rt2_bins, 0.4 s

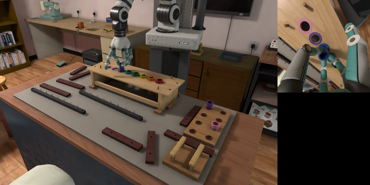R 435 -150 164, 0 0 -100, 24 97 0, 25, tips 0 -20 145, 90 -29 145, 12 17 146, -12 17 145, -89 -29 145. Base. Camera 1354 310 571, -81 -32 -50, -36 93 0

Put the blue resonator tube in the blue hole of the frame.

0 128 129 108 128 128 128 238 128 128 128 128 128 128 128 128 128 128 128 128 128 128 128 128 128 128
